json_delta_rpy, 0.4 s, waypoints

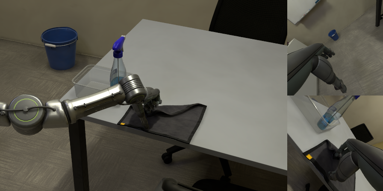R 601 -916 772, 14 -23 -96, 97 22 9, 42, tips 17 13 148, 18 94 149, 8 52 88, -12 48 78, -25 46 71. L 729 265 758, 0 0 -100, -100 0 0, 114, tips 18 13 147, 25 -124 148, 5 -124 149, -15 -125 145, -33 -123 122. Camera -574 -1288 1694, 79 26 -56, 33 -94 2

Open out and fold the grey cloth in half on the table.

{"right": {"position": {"x": 5.3, "y": 1.8, "z": -4.0}, "rotation": {"roll": -1.1, "pitch": 0.7, "yaw": 0.8}, "grip": 0.67, "thumb": {"thumb_x": 4.5, "thumb_y": -27.0, "thumb_z": -3.4}, "index": {"index_x": 0.6, "index_y": 17.8, "index_z": 0.0}, "middle": {"middle_x": -0.3, "middle_y": -0.1, "middle_z": 0.4}, "ring": {"ring_x": -0.1, "ring_y": 0.1, "ring_z": -0.1}, "little": {"little_x": -0.1, "little_y": 0.0, "little_z": 0.2}}, "left": {"position": {"x": 0.3, "y": -0.6, "z": -0.2}, "rotation": {"roll": 0.0, "pitch": -0.1, "yaw": 0.0}}}
